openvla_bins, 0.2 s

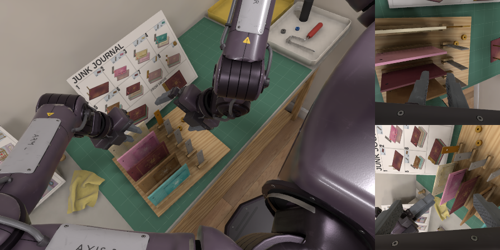R -28 -28 678, -59 14 80, 71 57 42, 110. L -160 28 756, 43 19 88, 70 -69 -19, 26. Base. Camera 831, -13 -51 -85

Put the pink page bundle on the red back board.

128 128 128 128 128 128 255 131 122 132 160 143 179 60 128 128 128
